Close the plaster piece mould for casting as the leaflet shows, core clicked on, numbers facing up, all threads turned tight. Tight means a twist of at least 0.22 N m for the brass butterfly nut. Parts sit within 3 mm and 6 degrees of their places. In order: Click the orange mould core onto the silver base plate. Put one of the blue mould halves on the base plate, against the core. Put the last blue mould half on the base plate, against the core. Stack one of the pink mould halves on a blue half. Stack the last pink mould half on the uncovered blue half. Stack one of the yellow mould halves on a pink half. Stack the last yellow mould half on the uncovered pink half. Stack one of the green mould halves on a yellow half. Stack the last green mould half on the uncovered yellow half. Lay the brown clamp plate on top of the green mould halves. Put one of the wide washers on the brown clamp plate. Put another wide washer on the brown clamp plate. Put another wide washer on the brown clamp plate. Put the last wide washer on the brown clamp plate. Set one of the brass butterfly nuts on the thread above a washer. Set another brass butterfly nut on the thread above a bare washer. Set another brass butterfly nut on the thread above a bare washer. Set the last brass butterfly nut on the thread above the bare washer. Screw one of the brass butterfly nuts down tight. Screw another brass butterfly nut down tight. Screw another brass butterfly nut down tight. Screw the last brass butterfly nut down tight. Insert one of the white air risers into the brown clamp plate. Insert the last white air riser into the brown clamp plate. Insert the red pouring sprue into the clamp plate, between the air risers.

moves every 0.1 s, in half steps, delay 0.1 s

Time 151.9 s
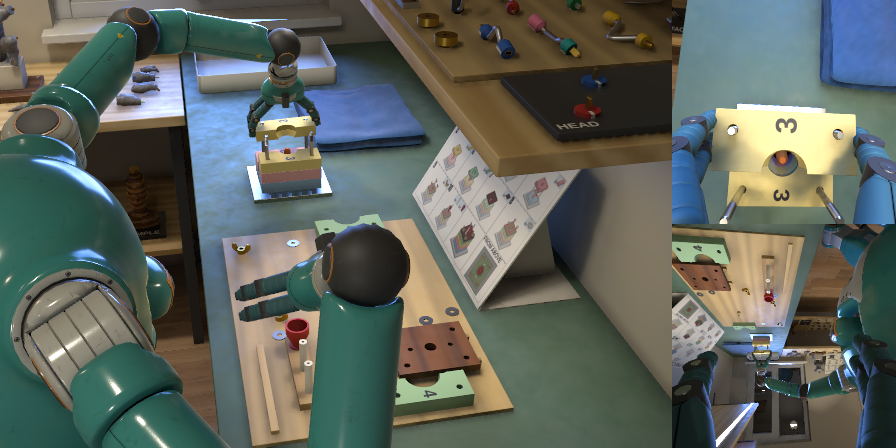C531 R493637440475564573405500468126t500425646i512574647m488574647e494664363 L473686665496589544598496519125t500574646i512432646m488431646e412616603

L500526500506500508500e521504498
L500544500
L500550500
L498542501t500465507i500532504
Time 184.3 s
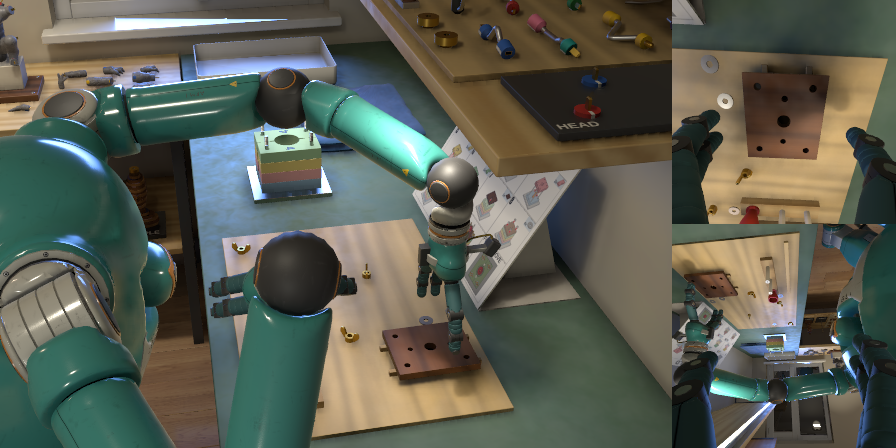C531 R486637439487564576401500484126t500425646i512574647m488574647e474664363 L542698507500600501518501402123t500571645i512430647m488431646e481625548

L500518500
L500510500
hold
hold
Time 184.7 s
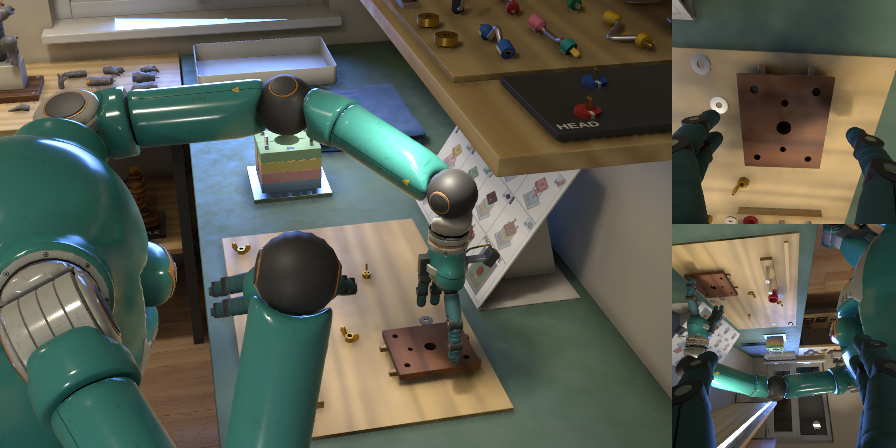C531 R486637439487564576401500484126t500425646i512574647m488574647e474664363 L542701507500600501518501402123t500571645i512430647m488431646e482626548

hold
L500516500
L498532501500498500500
L497540499
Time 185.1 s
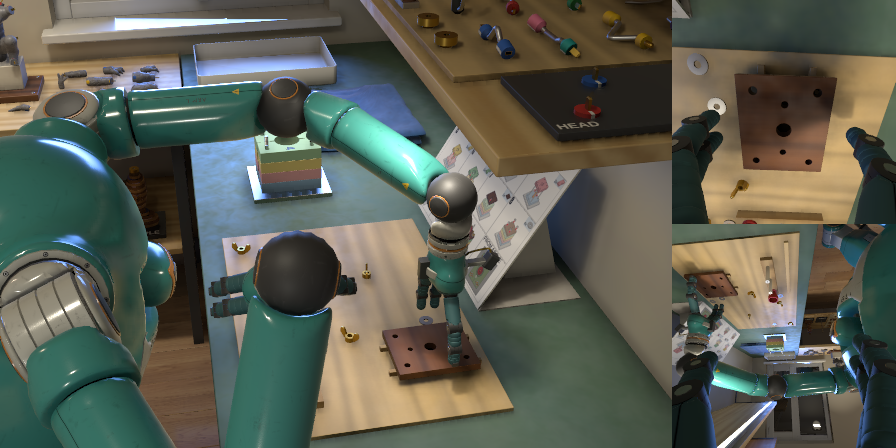C531 R486637439487564576401500484126t500425646i512574647m488574647e474664363 L542705507500600501519501402123t500571645i512430647m488431646e482628548

L499536498
L500528500
L501516502
L500508500
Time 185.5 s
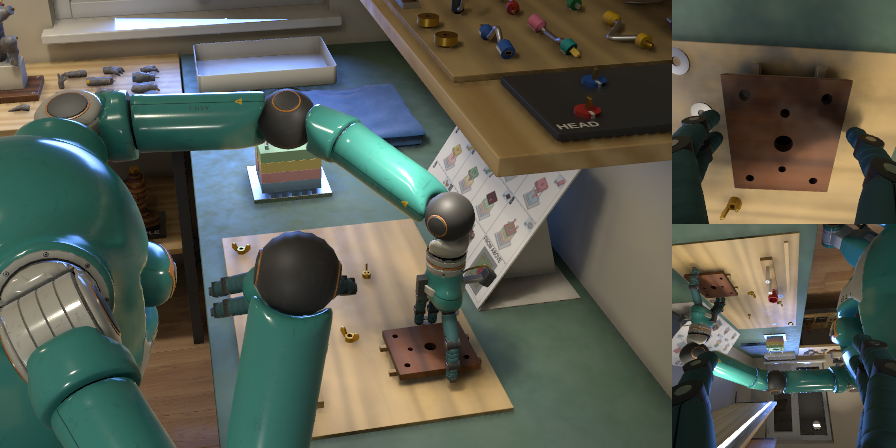C531 R486637439487564576401500484126t500425646i512574647m488574647e474664363 L542711507500600501519501402123t500571645i512430647m488431646e482632547

hold
hold
Lt500495500i500504500m500505500
Lt500488500i500512500m500513500
Lt500488500
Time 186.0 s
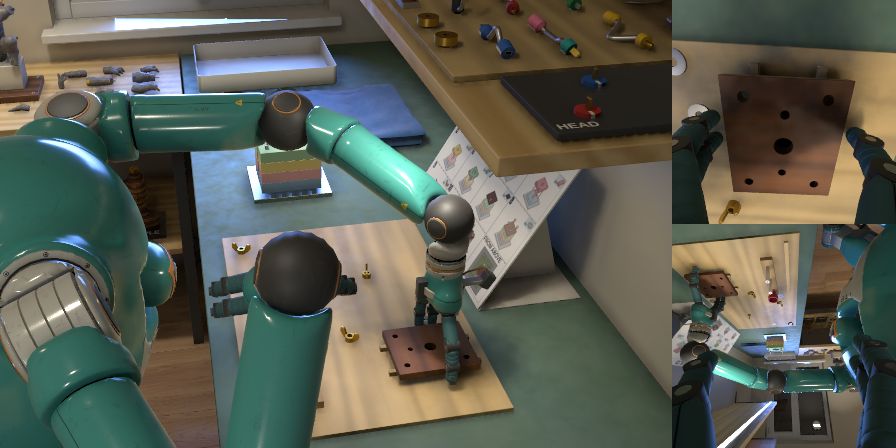C531 R486637439487564576401500484126t500425646i512574647m488574647e474664363 L542711507500600501519501402117t500568646i512433647m488434647e482632547

Lt500497501i500499500m500501501
Lt500496502i500501501m500503502
Lt500488503i500508502m500509502
L500498500t500483502i500513502m500514502
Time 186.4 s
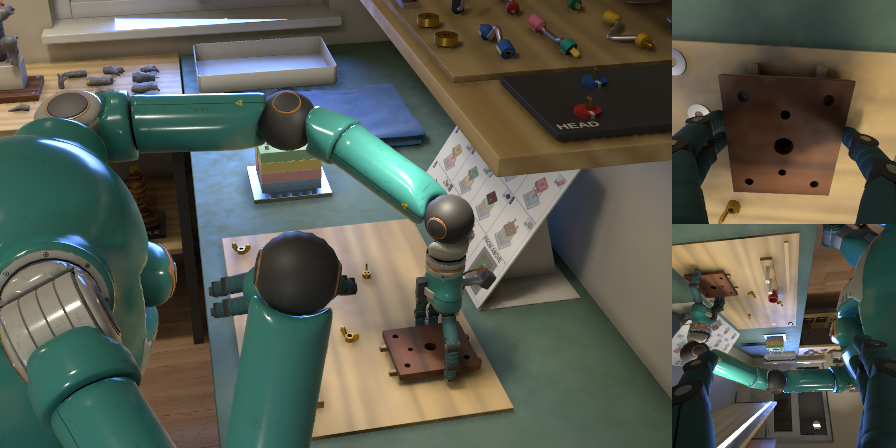C531 R486637439487564576401500484126t500425646i512574647m488574647e474664363 L542711507500600501519501402108t500563646i512438647m488438647e482632547

L499490503
L496478506t500482501i500514501m500516501
L492466520t500482501
L483460538
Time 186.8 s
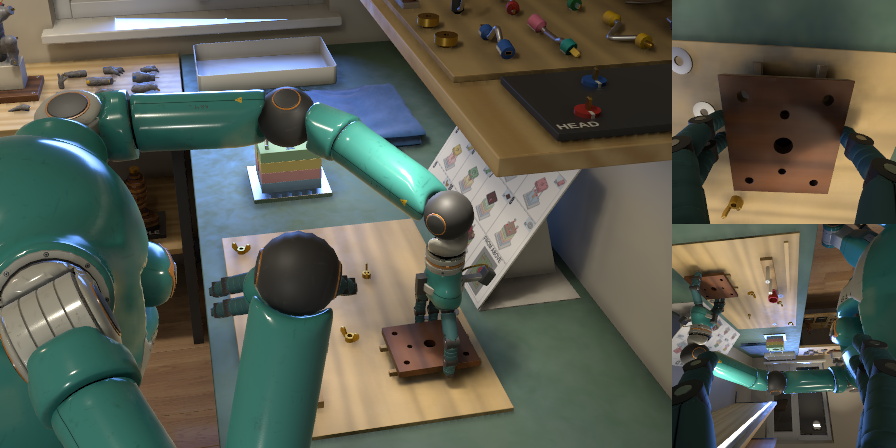C531 R486637439487564576401500483126t500425646i512574647m488574647e474664363 L541708508500600501519501402105t500561647i512439647m488440647e482629551

L472462561
L464468580
L459472592
L453476595e456462591
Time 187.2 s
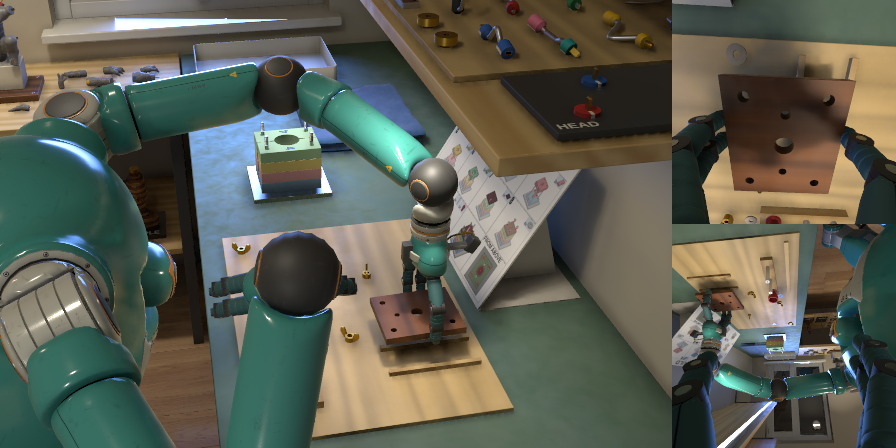C531 R486637439487564576401500483126t500425646i512574647m488574647e474664363 L535700523500600501519501402105t500562646i512440647m488440647e476620569

L453478595e452466584
L454478596e445472583
L454480596e443480578
L455476598e441480570
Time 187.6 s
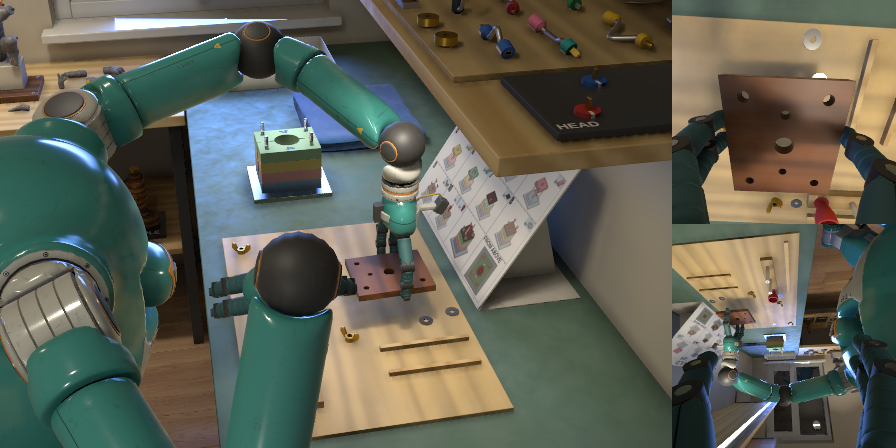C531 R486637439487564576401500483126t500425646i512574647m488574647e474664363 L524695544501600501519501402104t500561646i512440647m488440647e464614588

L454478596e435486568
L454480596e433488562
L454480596e433490558
L456476596e427486550
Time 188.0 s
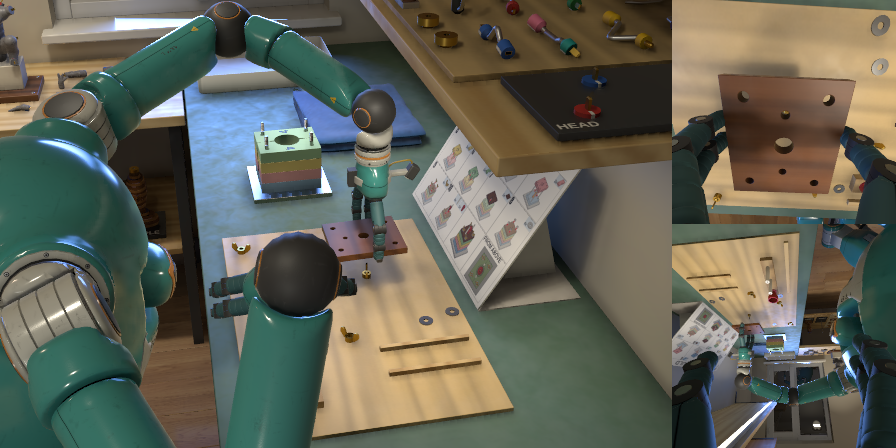C531 R486637439487564576401500483126t500425646i512574647m488574647e474664363 L514691566500600501519501402104t500561646i512440647m488440647e449611602

L454480596e428492545
L456478596e428496540
L456478596e430498535
L456476596e432498529
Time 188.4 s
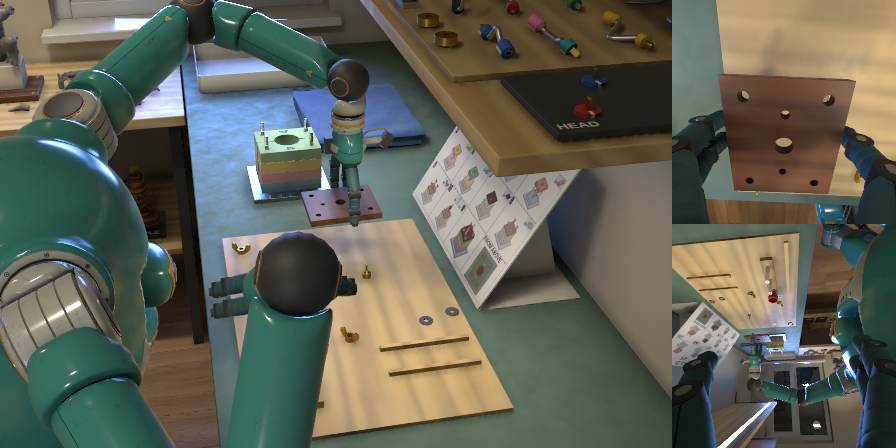C531 R486637439487564576401500483126t500425646i512574647m488574647e474664363 L504686588500600501519501402104t500562646i512440647m488440647e433610611

L454480596e436502525
L454480596e436500520
L456478596e441500516
L456478596e448502512
